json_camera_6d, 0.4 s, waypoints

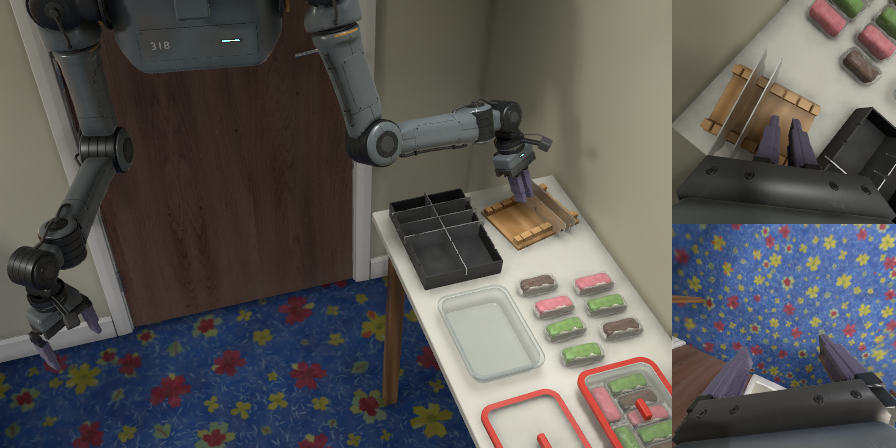R -510 233 1592, 13 75 65, -59 59 -55, 94. L 448 -70 1957, 33 85 42, -68 52 -51, 16. Base. Camera 1429, -1 -71 -70
{"right": {"position": [-0.510, 0.233, 1.592], "rotation": [0.794, 0.315, -0.520, -0.593, 0.588, -0.550], "gripper": 0.094}, "left": {"position": [0.448, -0.070, 1.957], "rotation": [0.652, 0.116, -0.750, -0.684, 0.517, -0.515], "gripper": 0.016}, "base": [0.000, 0.000, 0.000]}

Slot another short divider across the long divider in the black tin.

{"right": {"position": [-0.510, 0.233, 1.592], "rotation": [0.794, 0.315, -0.520, -0.593, 0.587, -0.551], "gripper": 0.094}, "left": {"position": [0.498, -0.075, 1.976], "rotation": [0.432, 0.237, -0.870, -0.873, 0.351, -0.338], "gripper": 0.016}, "base": [0.000, 0.000, 0.000]}
